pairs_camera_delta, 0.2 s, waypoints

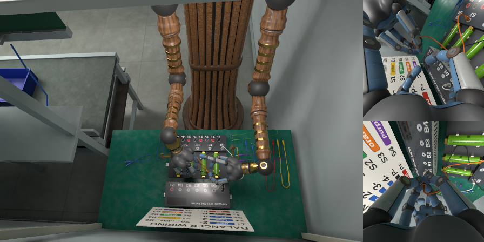R 54 272 1203, 41 72 56, 79 -59 19, 6, tips 0 -11 180, 12 -1 180, -2 14 181, -13 -1 180. L 147 261 1186, -88 15 44, 18 -76 62, 21, tips 0 20 163, 142 0 161, 0 -21 163, -146 0 157. Base. Camera 1466, -10 -39 -92

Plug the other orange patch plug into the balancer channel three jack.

R: position x=-8 y=+22 z=+0 rotation rx=+6.2 ry=-5.6 rz=-3.7 grip=-5 thumb thumb_x=-1 thumb_y=+19 thumb_z=-12 index index_x=-25 index_y=+8 index_z=-16 middle middle_x=+4 middle_y=-30 middle_z=-20 ring ring_x=+27 ring_y=-2 ring_z=-18 | L: position x=+21 y=+3 z=+8 rotation rx=+3.4 ry=+0.5 rz=-8.2 grip=-1 thumb thumb_x=+0 thumb_y=+1 thumb_z=+0 index index_x=+4 index_y=+0 index_z=-4 middle middle_x=+0 middle_y=+0 middle_z=+0 ring ring_x=+0 ring_y=+0 ring_z=+0 | base forward=+0 left=+0 turn_left=+0.0
